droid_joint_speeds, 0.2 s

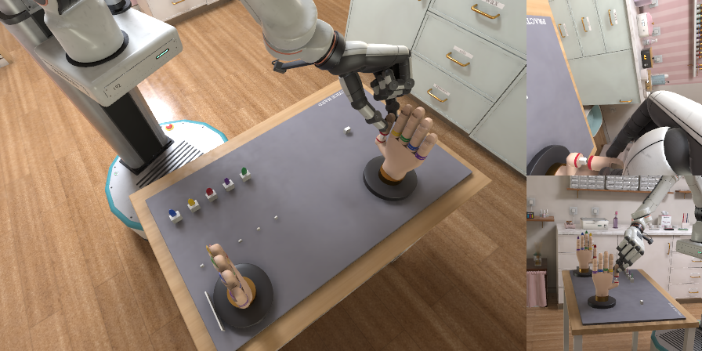R joints -11 38 96 -67 -25 8, 801 217 894, 66 -12 -74, 20 98 3, 4, tips 21 48 176, 22 82 178, 10 64 89, -15 61 80, -31 59 72. Torso joints 518. Base. Camera 885 -257 1373, -38 37 -85, 79 61 -8

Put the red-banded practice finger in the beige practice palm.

[0.00, 0.03, 0.00, 0.08, -0.01, -0.08, 1.00, 0.000, 0.000, 0.000, 0.000, 0.000, 0.000, 0.000, 0.000, 0.000, 0.000, 0.000, 0.000, 0.000, 0.000, 0.000, 0.000, 0.000, 0.000, 0.00]
